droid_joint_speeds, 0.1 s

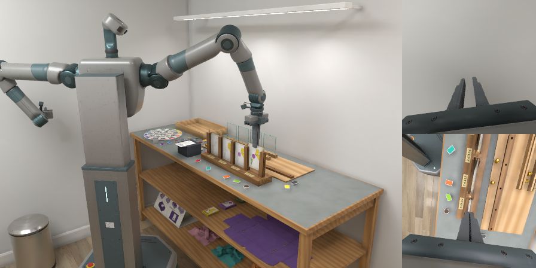R joints 34 125 -100 107 -62 31 -83, 67 -741 192, -1 0 -100, 71 -71 -1, 2. L joints 16 98 -92 129 121 96 146, 361 652 295, 87 49 4, 50 -87 -1, 22. Torso joints 839. Base. Camera -1623 -722 774, 94 15 -30, 15 -99 -2

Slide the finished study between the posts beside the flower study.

[0.00, -0.07, -0.05, -0.04, -0.01, -0.06, 0.01, 1.00, 0.00, 0.00, 0.00, 0.00, 0.00, 0.00, 0.00, 0.83, 0.000, 0.000, 0.000, 0.00]
